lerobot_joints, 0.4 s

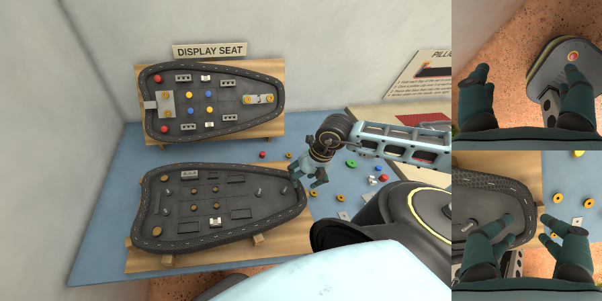R joints 84 112 -106 134 -103 73 -36, 270 -410 928, 1 1 -100, -51 -86 -1, 40, tips 18 -28 131, 19 28 131, -19 28 131, -19 -28 131. L joints -21 28 -41 52 -163 19 -30, 63 318 485, 0 0 -100, 48 -88 0, 112, tips 19 66 131, 19 -66 131, -19 -66 131, -19 66 131. Torso joints 754. Base. Head -29 50. Camera 118 -38 1450, 56 -31 -77, -48 -88 0
{"right_j1.pos": 83.8, "right_j2.pos": 112.1, "right_j3.pos": -105.7, "right_j4.pos": 133.8, "right_j5.pos": -103.4, "right_j6.pos": 72.6, "right_j7.pos": -35.7, "right_grip.pos": 36, "right_thumb_x.pos": 18.1, "right_thumb_y.pos": -27.8, "right_thumb_z.pos": 130.7, "right_index_x.pos": 18.6, "right_index_y.pos": 28.3, "right_index_z.pos": 130.6, "right_middle_x.pos": -18.6, "right_middle_y.pos": 28.3, "right_middle_z.pos": 130.9, "right_ring_x.pos": -18.6, "right_ring_y.pos": -28.3, "right_ring_z.pos": 131.2, "left_j1.pos": -21.4, "left_j2.pos": 28.2, "left_j3.pos": -41.0, "left_j4.pos": 52.3, "left_j5.pos": -163.0, "left_j6.pos": 18.6, "left_j7.pos": -29.6, "left_grip.pos": 100, "left_thumb_x.pos": 18.6, "left_thumb_y.pos": 66.1, "left_thumb_z.pos": 131.0, "left_index_x.pos": 18.6, "left_index_y.pos": -66.1, "left_index_z.pos": 131.1, "left_middle_x.pos": -18.6, "left_middle_y.pos": -66.1, "left_middle_z.pos": 131.1, "left_ring_x.pos": -18.6, "left_ring_y.pos": 66.1, "left_ring_z.pos": 131.0, "t1.pos": 754.4, "forward.pos": 0.0, "left.pos": 0.0, "turn_left.pos": 0.0, "pan.pos": -28.7, "tilt.pos": 50.0}

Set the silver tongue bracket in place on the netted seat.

{"right_j1.pos": 84.5, "right_j2.pos": 130.0, "right_j3.pos": -111.3, "right_j4.pos": 122.1, "right_j5.pos": -101.0, "right_j6.pos": 66.6, "right_j7.pos": -29.3, "right_grip.pos": 36, "right_thumb_x.pos": 18.1, "right_thumb_y.pos": -28.0, "right_thumb_z.pos": 130.8, "right_index_x.pos": 18.6, "right_index_y.pos": 28.4, "right_index_z.pos": 130.5, "right_middle_x.pos": -18.6, "right_middle_y.pos": 28.0, "right_middle_z.pos": 130.9, "right_ring_x.pos": -18.6, "right_ring_y.pos": -28.0, "right_ring_z.pos": 130.8, "left_j1.pos": -20.9, "left_j2.pos": 27.8, "left_j3.pos": -41.4, "left_j4.pos": 51.2, "left_j5.pos": -162.6, "left_j6.pos": 18.1, "left_j7.pos": -29.8, "left_grip.pos": 100, "left_thumb_x.pos": 18.6, "left_thumb_y.pos": 66.1, "left_thumb_z.pos": 131.0, "left_index_x.pos": 18.6, "left_index_y.pos": -66.1, "left_index_z.pos": 131.1, "left_middle_x.pos": -18.6, "left_middle_y.pos": -66.1, "left_middle_z.pos": 131.1, "left_ring_x.pos": -18.6, "left_ring_y.pos": 66.1, "left_ring_z.pos": 131.0, "t1.pos": 756.1, "forward.pos": 0.0, "left.pos": -0.1, "turn_left.pos": 0.0, "pan.pos": -28.7, "tilt.pos": 50.0}
